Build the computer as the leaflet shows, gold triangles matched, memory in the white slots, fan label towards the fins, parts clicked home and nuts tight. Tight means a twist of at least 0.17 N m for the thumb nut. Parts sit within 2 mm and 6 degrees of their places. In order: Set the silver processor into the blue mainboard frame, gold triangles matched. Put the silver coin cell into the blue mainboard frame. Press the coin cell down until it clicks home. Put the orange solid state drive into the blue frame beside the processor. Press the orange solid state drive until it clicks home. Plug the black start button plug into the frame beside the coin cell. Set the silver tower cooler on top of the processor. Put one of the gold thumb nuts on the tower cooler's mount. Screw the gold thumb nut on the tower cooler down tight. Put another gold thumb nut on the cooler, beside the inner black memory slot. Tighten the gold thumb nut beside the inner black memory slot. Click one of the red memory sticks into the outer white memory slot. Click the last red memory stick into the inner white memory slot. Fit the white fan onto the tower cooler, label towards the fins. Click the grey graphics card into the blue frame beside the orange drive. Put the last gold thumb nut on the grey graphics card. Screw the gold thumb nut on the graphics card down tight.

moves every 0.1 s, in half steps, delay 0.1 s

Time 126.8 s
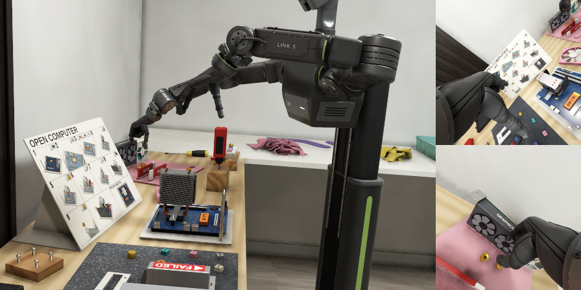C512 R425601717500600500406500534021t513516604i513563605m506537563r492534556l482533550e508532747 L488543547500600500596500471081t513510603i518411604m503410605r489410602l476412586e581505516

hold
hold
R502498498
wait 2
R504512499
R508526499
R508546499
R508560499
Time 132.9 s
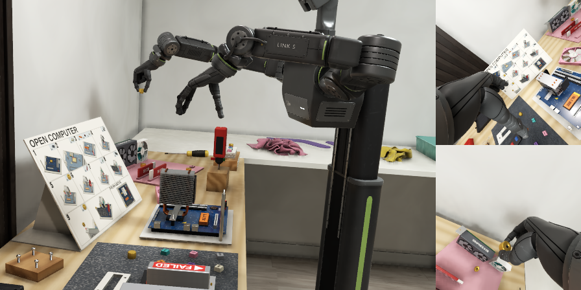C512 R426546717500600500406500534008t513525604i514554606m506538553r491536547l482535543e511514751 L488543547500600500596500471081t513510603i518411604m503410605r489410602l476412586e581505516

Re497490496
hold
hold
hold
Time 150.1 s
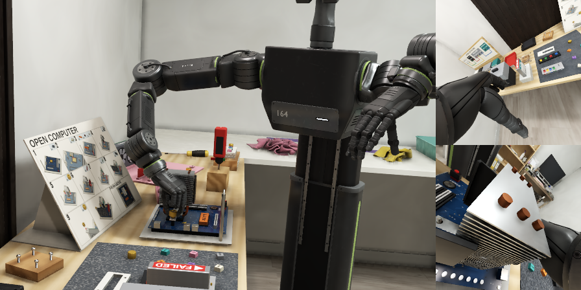C512 R473615566500600500595499470008t514524605i513552605m506538559r492535552l482534546e445531632 L567543459500600500590500545081t513510603i518411604m503410605r489410602l476412586e656504501

hold
Rt495498500i504503500
Rt489501500i510499500
Rt486505500i513496500
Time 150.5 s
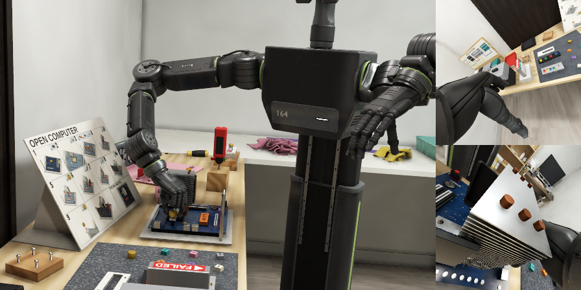C512 R473615567500600500595499470014t514521604i513557605m506538559r492535552l482534546e446531632 L567543460500600500590500545081t513510603i518411604m503410605r489410602l476412586e656504501

Rt489507500i510494500
Rt498509500i503491499
Rt507513499i495487497
Rt512516497i492484494
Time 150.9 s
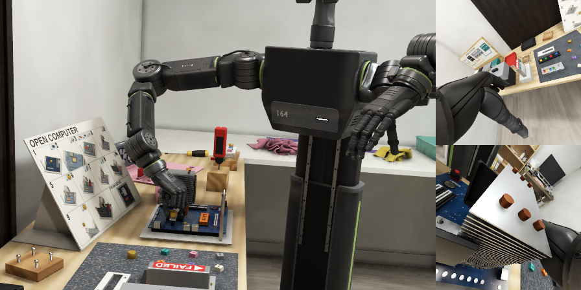C512 R473615566500600500595499470005t500527604i526551605m506538559r492535552l482534546e446531632 L567543459500600500590500545081t513510603i518411604m503410605r489410602l476412586e656504501

Rt514510499i494489496
Rt514510498
Ri495489495
Rt512512496i494488494
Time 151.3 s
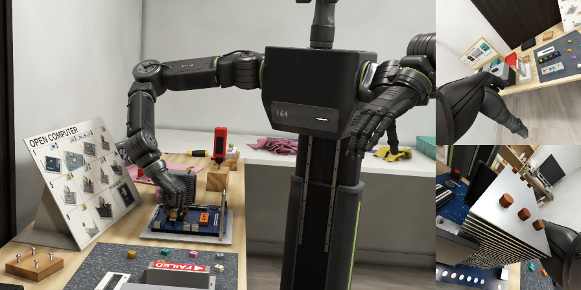C512 R473615566500600499595499470003t504528605i523549605m506538559r492535552l482534546e445531632 L567543459500600500590500545081t513510603i518411604m503410605r489410602l476412586e656504501

Rt512514495i494487494
Rt512515494
Rt511517494i497486494
Ri498485494
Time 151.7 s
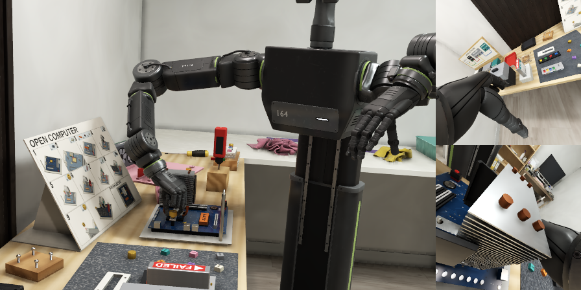C512 R473615566500600500595499470007t509525605i518551605m506538559r492535552l482534546e445531632 L567543459500600500590500545081t513510603i518411604m503410605r489410602l476412586e656504501

Rt508518494
Rt503500499i498501500
Rt502497499i499504500
Rt501496499i499505500
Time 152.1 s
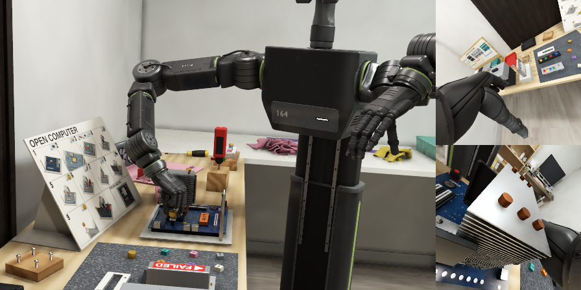C512 R473615566500600500595499470009t514524605i513553605m506538559r492535552l482534546e445531632 L567543459500600500590500545081t513510603i518411604m503410605r489410602l476412586e656504501

Rt497497500i502503500
Rt491500500i508501500
Rt486504500i512497500
Rt487506500i512494500
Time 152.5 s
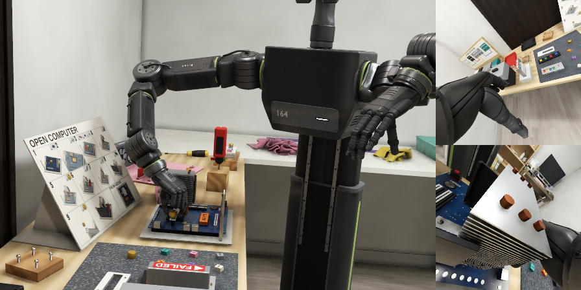C512 R473615567500600500595499470015t511520604i515557605m506538559r492535552l482534546e446531632 L567543460500600500590500545081t513510603i518411604m503410605r489410602l476412586e656504501

Rt494508500i505492499
Rt504512499i498489497
Rt511515498i493485495
Rt514511498i493488496
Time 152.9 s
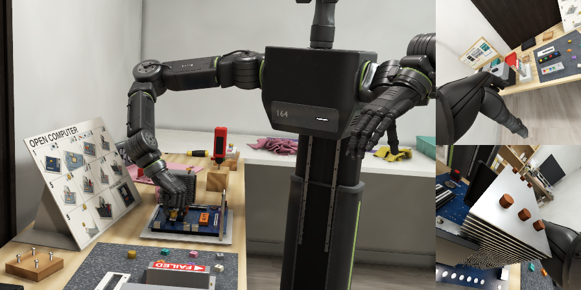C512 R473615566500600500595499470003t501528604i525549604m506538559r492535552l482534546e446531632 L567543459500600500590500545081t513510603i518411604m503410605r489410602l476412586e656504501

hold
Rt513510498
Rt512512497i495488495
Rt512514495i495487494
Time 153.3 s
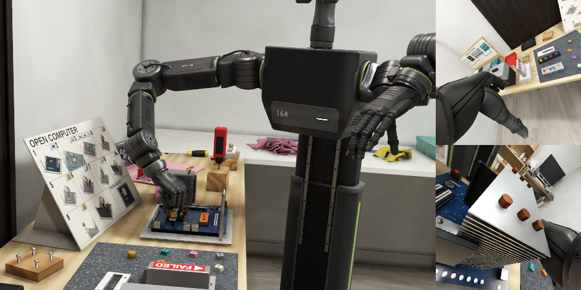C512 R473615566500600500595499470005t505527605i521550605m506538559r492535552l482534546e445531632 L567543459500600500590500545081t513510603i518411604m503410605r489410602l476412586e656504501

hold
Rt511516494i497486494
Rt509517494i498485494
Rt508518494
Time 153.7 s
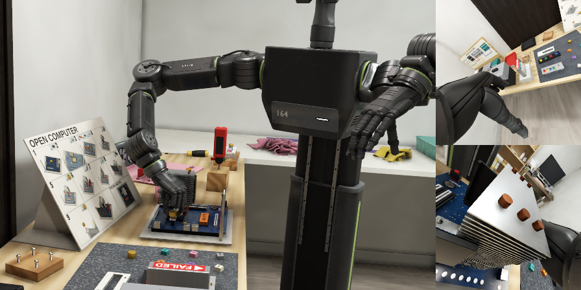C512 R473615566500600500595499470008t510524605i517552605m506538559r492535552l482534546e445531632 L567543459500600500590500545081t513510603i518411604m503410605r489410602l476412586e656504501

Rt503501500i497501500
Rt502498499i499503500
Rt501496499i499505500
Rt500497499i501504499
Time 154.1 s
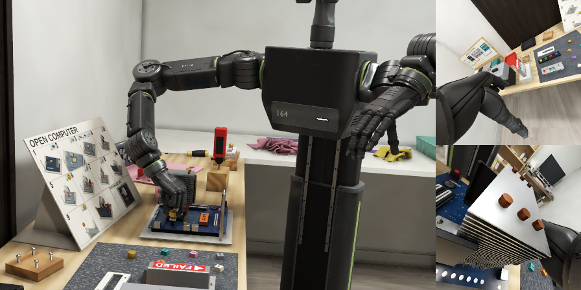C512 R473615566500600500595499470011t514523605i513554605m506538559r492535552l482534546e446531632 L567543459500600500590500545081t513510603i518411604m503410605r489410602l476412586e656504501

Rt494498500i506502500
Rt488502500i511498500
Rt486506500i512495500
Rt491507500i508493500
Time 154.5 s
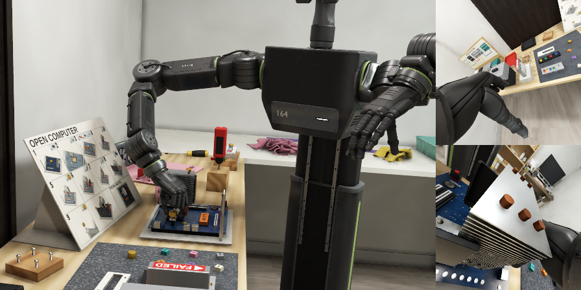C512 R473615567500600500595499470015t509520604i518557605m506538559r492535552l482534546e446531632 L567543459500600500590500545081t513510603i518411604m503410605r489410602l476412586e656504501

Rt500510500i501490499
Rt508514498i494486496
Rt512516497i492484494
Rt513511499i494489496
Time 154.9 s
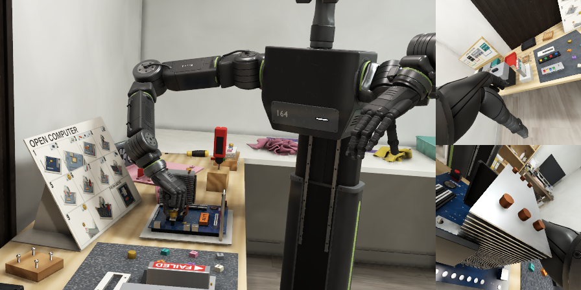C512 R473615566500600500595499470002t501528604i524548605m506538559r492535552l482534546e446531632 L567543459500600500590500545081t513510603i518411604m503410605r489410602l476412586e656504501

Rt514510498
Rt514511497i495489495
Rt513513496i495488494
Rt512514495i494487494
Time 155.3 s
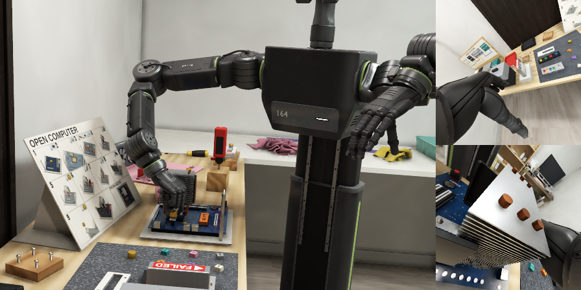C512 R473615566500600499595499470004t505527605i522550605m506538559r492535552l482534546e445531632 L567543459500600500590500545081t513510603i518411604m503410605r489410602l476412586e656504501

Rt511516494
hold
Rt509518493i499485494
hold
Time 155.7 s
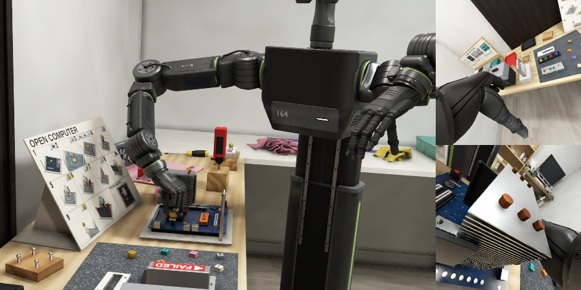C512 R473615566500600500595499470008t511524605i515552605m506538559r492535552l482534546e445531632 L567543459500600500590500545081t513510603i518411604m503410605r489410602l476412586e656504501

Rt503499500i498502500
Rt502496500i499505500
Rt500496500
Rt496497500i503503500
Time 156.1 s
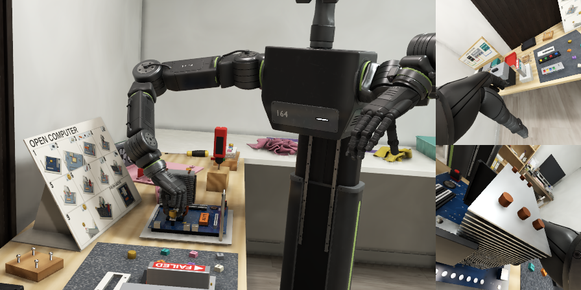C512 R473615566500600500595499470011t514523605i513555605m506538559r492535552l482534546e446531632 L567543459500600500590500545081t513510603i518411604m503410605r489410602l476412586e656504501

Rt490500500i509500500
Rt486504500i512496500
Rt487506500i511494500
Rt496509499i504492499
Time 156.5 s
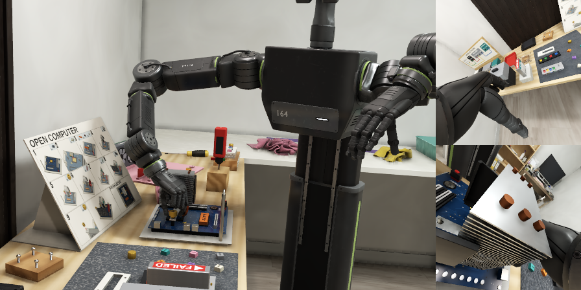C512 R473615566500600500595499470013t506521605i521556605m506538559r492535552l482534546e446531632 L567543459500600500590500545081t513510603i518411604m503410605r489410602l476412586e656504501

Rt506513498i497488497
Rt512516497i492484495
Rt514511498i494488496
Ri494489496
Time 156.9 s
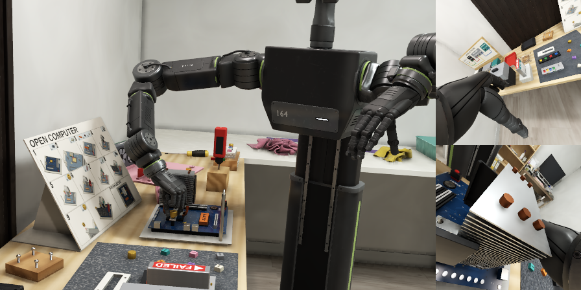C512 R473615566500600500595499470001t502529604i524548605m506538559r492535552l482534546e446531632 L567543459500600500590500545081t513510603i518411604m503410605r489410602l476412586e656504501

hold
Rt512512496i494488494
Rt512514495
Rt512515495i495487494
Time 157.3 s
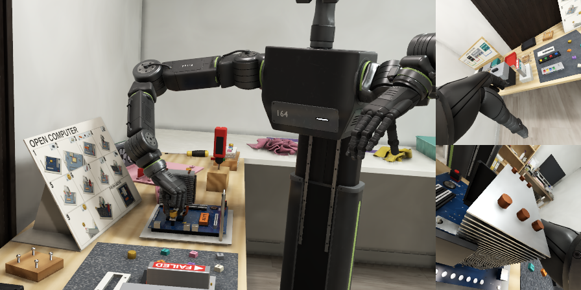C512 R473615566500600500595499470005t505526605i521550605m506538559r492535552l482534546e445531632 L567543459500600500590500545081t513510603i518411604m503410605r489410602l476412586e656504501

Rt511516494
Rt510517494i497485494
hold
Rt504500500i498501500
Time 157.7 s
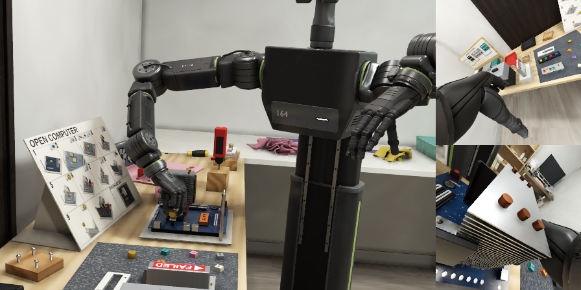C512 R473615566500600500595499470008t511524605i515552605m506538559r492535552l482534546e445531632 L567543459500600500590500545081t513510603i518411604m503410605r489410602l476412586e656504501

Rt502498499i499504500
Rt501496499i499505500
Rt499497500i501504500
Rt492499500i506501500
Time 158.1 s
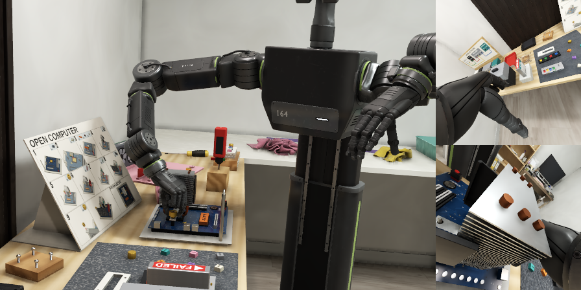C512 R473615566500600500595499470012t514522604i513556605m506538559r492535552l482534546e446531632 L567543459500600500590500545081t513510603i518411604m503410605r489410602l476412586e656504501

Rt487503500i511497500
Rt486506500i512494500
Rt493508500i508493499
Rt502511499i500490498
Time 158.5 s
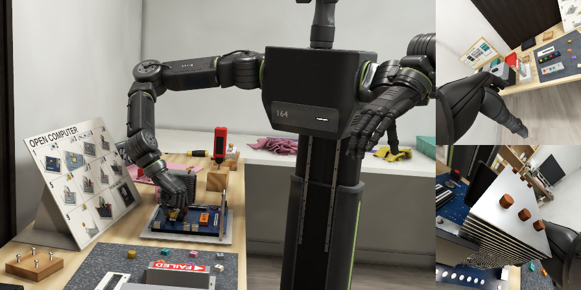C512 R473615566500600500595499470011t503523604i523555605m506538559r492535552l482534546e446531632 L567543459500600500590500545081t513510603i518411604m503410605r489410602l476412586e656504501

Rt510515498i494486496
Rt512515497i492485495
Rt514510498i494489496
hold
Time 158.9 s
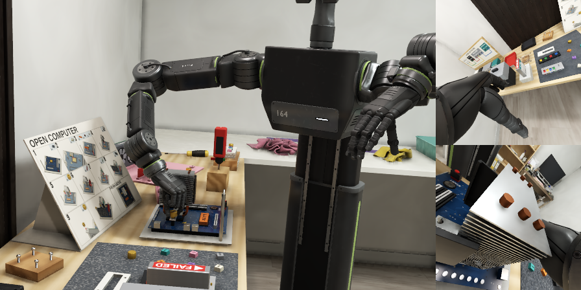C512 R473615566500600500595499470001t502529604i524548605m506538559r492535552l482534546e446531632 L567543459500600500590500545081t513510603i518411604m503410605r489410602l476412586e656504501

Rt514511497i495489495
Rt513513496i495488494
R500500503t512515495i494487494
Rt511516494
